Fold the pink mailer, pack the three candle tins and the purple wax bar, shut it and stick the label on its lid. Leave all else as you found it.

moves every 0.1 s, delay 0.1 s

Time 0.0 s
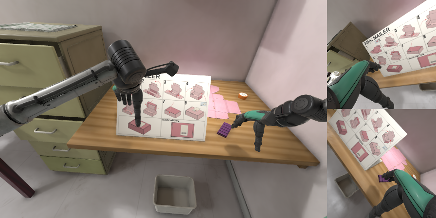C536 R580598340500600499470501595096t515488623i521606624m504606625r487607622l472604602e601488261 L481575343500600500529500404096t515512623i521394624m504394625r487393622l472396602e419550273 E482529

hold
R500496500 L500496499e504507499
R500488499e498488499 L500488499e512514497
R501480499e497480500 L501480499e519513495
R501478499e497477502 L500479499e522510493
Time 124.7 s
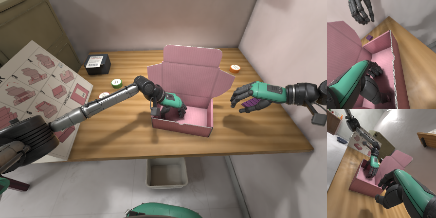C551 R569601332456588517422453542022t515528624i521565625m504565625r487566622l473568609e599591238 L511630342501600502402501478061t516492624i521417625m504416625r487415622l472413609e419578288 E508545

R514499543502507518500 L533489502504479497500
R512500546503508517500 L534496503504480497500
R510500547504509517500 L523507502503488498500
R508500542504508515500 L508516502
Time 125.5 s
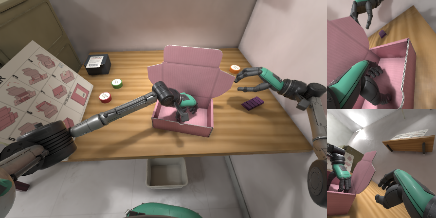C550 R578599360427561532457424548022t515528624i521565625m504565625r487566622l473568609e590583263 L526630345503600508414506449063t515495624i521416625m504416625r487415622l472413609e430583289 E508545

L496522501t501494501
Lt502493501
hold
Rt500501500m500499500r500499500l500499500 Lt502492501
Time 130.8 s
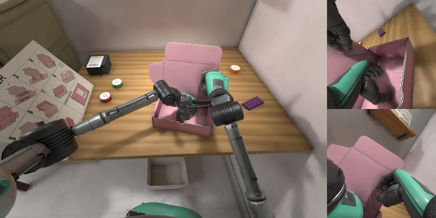C550 R540595353497578563514438577013t516533624i521561626m504561625r487561622l473563609e562607232 L525630345500600506414503449059t515491624i521416625m504416625r487415622l472413609e431583290 E508545

R496497465486484499500m500500501 Lt501480499
R498499467484484501500
R503501472482485503500i500499499
R509502477481487504500i500499500
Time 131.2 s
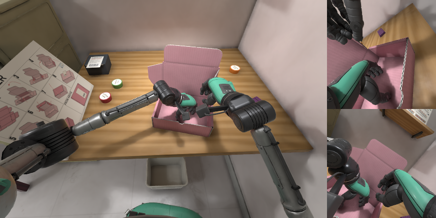C550 R537594337485589544495455589013t516533624i521562626m504561625r487561622l473563609e579604229 L525630345500600506414503449060t515491624i521416625m504416625r487415622l472413609e431583290 E508545

R512503479481489505500i500499500
R510502486486492504500
R505501495493496502500
hold
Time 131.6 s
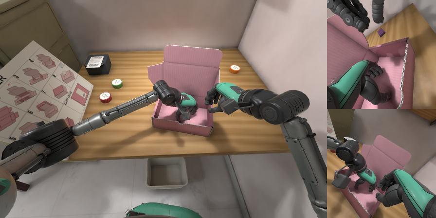C550 R540595328476594523485473595013t516533624i521561626m504561626r487561622l473563609e588600230 L525630345500600506414503449060t515491624i521416625m504416625r487415622l472413609e431583290 E508545

hold
hold
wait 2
R502503505
hold
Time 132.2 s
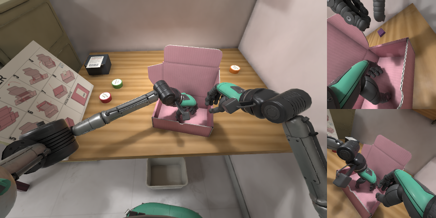C550 R541595328476595521484475595013t516533624i521561626m504561626r487561622l473563609e589600231 L525630345500600506414503449060t515491624i521416625m504416625r487415622l472413609e431583290 E508545

Lt501479498
hold
Lt501479499
Rt500497500i500503500m500503500r500504500l500503500 L497517500t501486500i500504500m500503500r500503500l500503500
Rt499491500i500509500m500509500r500509500l500509500 L492499497t500487500i500509500m500509500r500509500l500509500
R500502504499499500500t500486500i500514500m500514500r500513500l500511500 L486480495501499496500t500486500i500512500m500512500r500512500l500512500
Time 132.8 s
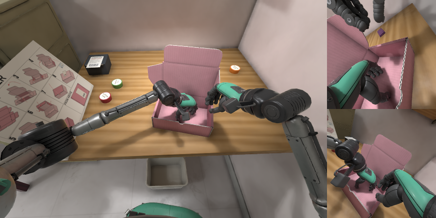C550 R541595328476595521484475595014t515532624i521562626m504561626r487562622l473564609e589600231 L525630345500600506414503449057t515489624i521417625m504417625r487416622l472414609e430583290 E508545

R498502502500497497500t500483500i500516500m500516500r500511500l500513500 L476465502496493494500t500489500i500512500m500512500r500512500l500511500
R495503499501495494500t500484500i500515500m500515500r500515500l500513500 L467460506491487493500t500491500i500512500m500512500r500512500l500512500
R495503499501494493500t500490500 L463460505493489491500r500509500
R495504501501494493500l500506500 L464461501498495489500t501491498i500505499m500503499r500507500l500506500
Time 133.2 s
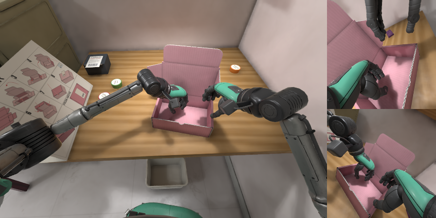C551 R540596328479596520480476595050t515514624i521580626m504580626r487578622l473580610e589599231 L515619344505600500420504441026t515473624i521432625m504432625r487431622l472429609e420580287 E508545

R495504502501494493500l500504499 L462466497504505487500t500499500i500502500m500502500r500502500
R495504501501494493500 L459472497507513485500t500500499m500501500r500503500l500503500
R495504500501494493500l500501500 L455483502506519486500t501487496i500508498m500505499l500502500
R491505503500494493500 L452492509504522487500t500500501i500502500m500502500
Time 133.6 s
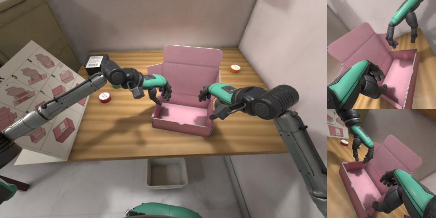C551 R538597328487597520469477592060t515509624i521584626m504584626r487585622l473587609e590597234 L500604343524597502419521445017t515469624i521437625m504436625r487437622l472435609e402575279 E508545

R478509513497491493500 L450496514504524488500t500496499i500503499m500502499
R466514522494489493500 L451498517503523488500t501486495i499508498m500505499
R460518527494489493500 L455498523501519486500t500499500i500500501m500501500
R463523526494489494500 L463499530499512483500t501495499i500502500m500501500
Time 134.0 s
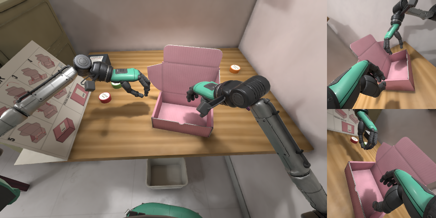C551 R528602334496599513454486588060t515509624i521584626m504584626r487585622l473587609e587596244 L478601349542591497412540477000t516456621i520445623m504441624r487439622l472437609e396572274 E508545

R473531522496492496500 L482500537496500482500t499511503i501495501m500497501
R484540519498495498500 L500501543493489483500t499509503m500498501
R494546515499498499500 L509501545491483485500i500496501
R500546512 L511502545491481485500t500503501e527503517
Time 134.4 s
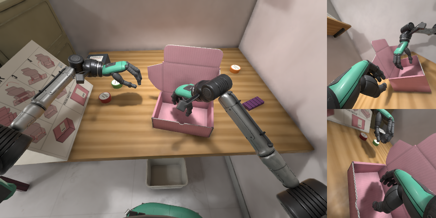C551 R518614342501600508444494583060t515509624i521584626m504584626r487585622l473587609e578595255 L472600363561579493423558473009t515464623i521441625m504439625r487439622l472437609e407576282 E508545

R502538507 L511503545491480485500
R501528503 L510503541491482486500
R501524502 L508502525494489492500
R501521502
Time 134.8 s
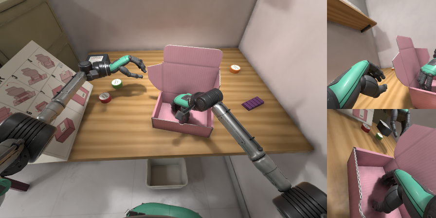C551 R518630346501600507444495583060t515509624i521584626m504584626r487585622l473587609e576596253 L476600382578563502447566447013t515467624i521439625m504439625r487439622l472437609e419577289 E508545

R502522499 L502502502500499500500
R503522499t500505501
Rt501505501
hold
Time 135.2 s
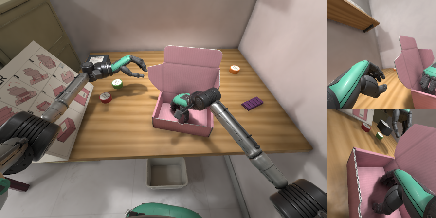C550 R518630348502600506444496583064t514505624i521584626m504584626r487585622l473587609e575596256 L477600385579561504451567444013t515467624i521439625m504439625r487439622l472437609e421577291 E508545

Rt501507502
Rt501508502
L508500501500501500500
Rt501509501 L520500499501502500500
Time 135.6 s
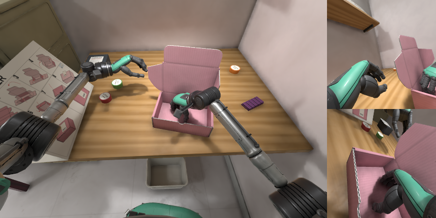C550 R518630348502600505444497583063t514506624i521584626m504584626r487585622l473587609e575596256 L477600385579561504451567444013t515467624i521439625m504439625r487439622l472437609e421577291 E508545

L530501497502502500500
Rt502510500 L532501496502502501500
L522500492502502501500
Rt502510500 L508500486
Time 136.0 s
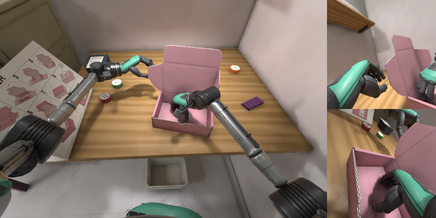C550 R518630348503600505444497583062t515507624i521584626m504584626r487585622l473587609e574596256 L489600382579562503449568448013t515467624i521439625m504439625r487439622l472437609e423580290 E508545

Rt501511500 L498501481
L495500480e478508480
L497500479e479506481
Rt502512501 L499500479e481506481
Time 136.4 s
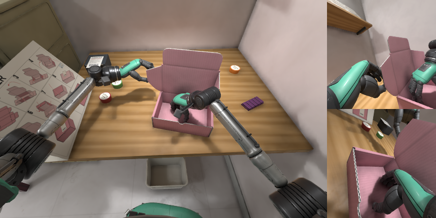C550 R518630348503600505444497583062t515507624i521584626m504584626r487585622l473587609e575596256 L488599373578562503448568449013t514467624i521439625m504439625r487439622l472437609e417584283 E508545

L501500485e487504486
Rt502513501 L501501494
Lt503500500
Rt502514500
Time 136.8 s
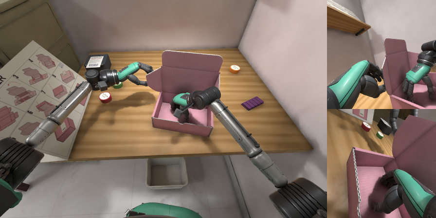C550 R518630348503600505444497583062t515507624i521584626m504584626r487585622l473587609e575596256 L488599367579562503448569449012t513467624i521439625m504439625r487439622l472437609e411585277 E508545

Lt504501500
L500500498502498510500t504501501
Rt502515500 L499499490507496525500
L500498485508494530500t504502501
L504497484506493525500
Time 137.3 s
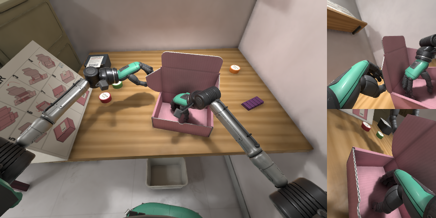C550 R518630348503600505444497583062t515507624i521584626m504584626r487585622l473587609e575596256 L487599365567573508439562450012t514466624i521439625m504439625r487439622l472437609e405581276 E508545

Rt502515500 L509497485504492518500
Rt502516500 L513497486502490513500
L517497488501486508500t499500500
L522497490501483503500t498499499i501500500
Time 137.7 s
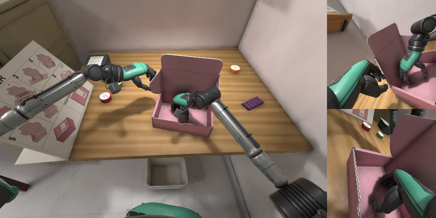C550 R518630348503600505444497583062t515507624i521584626m504584626r487585622l473587609e575596256 L489598358542588520430546446014t518468625i520439625m504439625r487439622l472437609e395570275 E508545

L526497494502481499500
Rt502517500 L528497500504478496500t498500500i501498501
Rt502517499 L528498508505476494500
Rt502517499 L528500514507477493500
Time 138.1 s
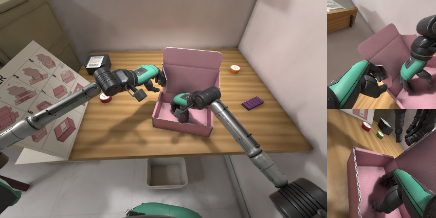C550 R518630348503600505444497583061t515508624i521584626m504584626r487585622l473587609e575596256 L498596355534588533446547430012t516467624i521441625m504439625r487439622l472437609e400578274 E508545

L525501517509478493500i501497500
Rt502517499 L521503517510479492500
L516503514509484494500
L508503509505491497500
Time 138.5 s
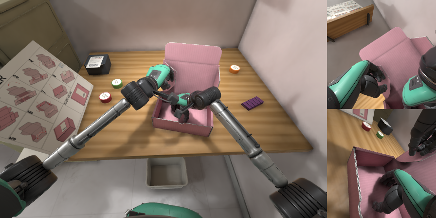C550 R518630348503600505444497583060t515509624i521584626m504584626r487585622l473587609e575596256 L506595360531581551472558424013t515468625i521440625m504440625r487439622l472437609e421596269 E508545

Li500498501
Rt502517500
hold
hold
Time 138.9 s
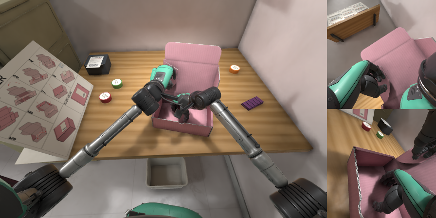C550 R518630348503600505444497583060t515509624i521584626m504584626r487585622l473587609e575596256 L509595363528576559484564425013t515468625i522439625m504439625r487439622l472437609e427599266 E508545

L501503504i499498501
hold
hold
hold
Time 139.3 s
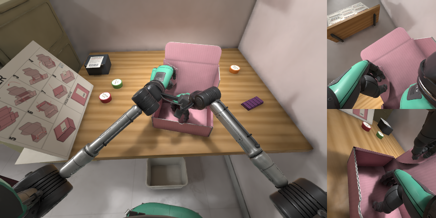C550 R518630348503600505444497583060t515509624i521584626m504584626r487585622l473587609e575596256 L509595363528576559484564425014t515468625i521439626m504439625r487439622l472437609e427600266 E508545

L498501497497503501500i500499500
L494499483493509504500
L491497471490514506500e459480507
L490497467487517506500
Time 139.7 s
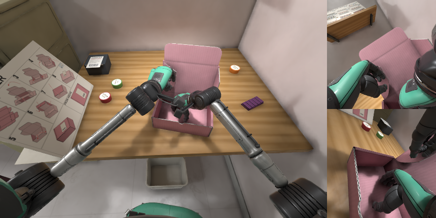C550 R518630348503600505444497583060t515509624i521584626m504584626r487585622l473587609e574596256 L508595359529579554478561424014t515468625i521439626m504439625r487439622l472437609e422598267 E508545

L489498469485516506500
L486500475484514505500i500501500
Rt503518500 L483502481482513504500
L481503485481512503500
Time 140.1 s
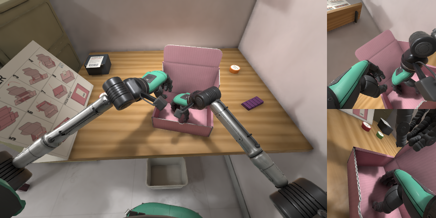C550 R518630348503600505444497583060t515509624i521584626m504584626r487585622l473587609e575596256 L502594342532590528455541421014t515468625i521439626m504439625r487439622l472437609e406587270 E508545

Rt502518499 L484503490484509502500
L492502496490505501500
hold
hold
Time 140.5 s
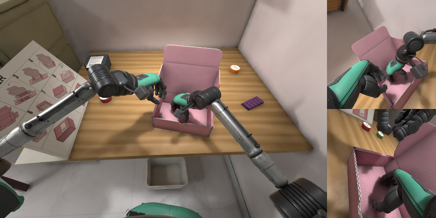C550 R518630348503600505444497583060t515509625i521584626m504584626r487585622l473587609e575596256 L497595337531595508445525420013t515468625i521439626m504439625r487439622l472437609e399579271 E508545

L500502504
hold
hold
L499503505
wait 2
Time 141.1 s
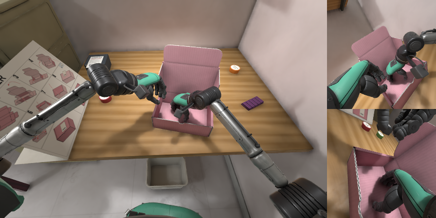C550 R518630348503600505444497583060t515509624i521584626m504584626r487585622l473587609e575596256 L497595337531595508445525420013t515468625i521439626m504439625r487439622l472437609e399579272 E508545

Rt502518499 L500502504
hold
L500502504
R502505500 L486505506499500503500
R502483500 L465509509499501506500
R500460501 L451512511499501508500
